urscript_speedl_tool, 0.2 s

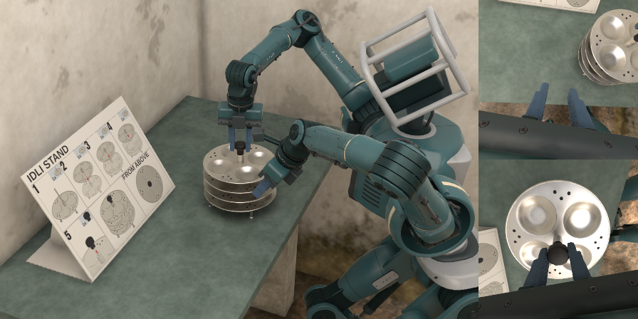R 4 913 1468, 0 100 -1, 99 0 -12, 30. L 56 893 1250, -43 86 27, 53 0 85, 32. Base. Camera 1090, 0 55 84, 100 0 0

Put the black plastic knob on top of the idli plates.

speedl(in_tool([0.001, -0.002, 0.000, 0.00, 0.00, 0.00]), a=5) # right
rq_move(151) # right
speedl(in_tool([0.000, 0.000, 0.000, 0.00, 0.00, 0.00]), a=5) # left
rq_move(182) # left
set_base([0.000, 0.000, 0.00])
